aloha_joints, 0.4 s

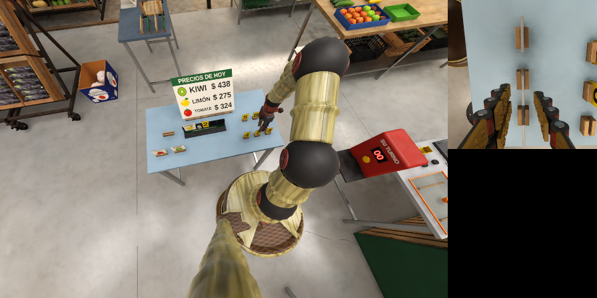R joints 18 18 43 95 1 24 -113, 508 -151 127, 1 0 -100, 100 9 1, 32. Torso joints 406. Camera 35 180 1013, 37 -6 -93, -16 -99 0
[0.310, 0.312, 0.742, 1.655, 0.012, 0.424, -1.979, 0.24, 0.406]

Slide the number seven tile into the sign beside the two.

[0.308, 0.323, 0.744, 1.646, 0.011, 0.419, -1.967, 0.24, 0.406]
